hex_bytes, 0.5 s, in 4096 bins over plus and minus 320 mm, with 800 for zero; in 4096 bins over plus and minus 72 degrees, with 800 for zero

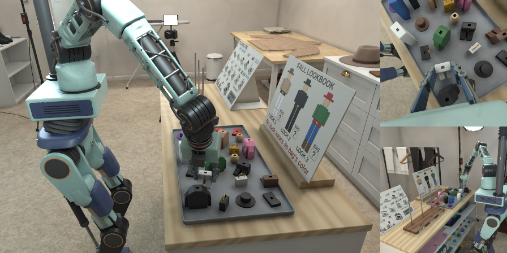R 35 523 714, 9 91 41, 98 0 -22, 43. Base. Camera 586, -1 45 89, 100 2 0

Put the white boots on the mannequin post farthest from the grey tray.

A9477B76D7A78048C4BF9800800800
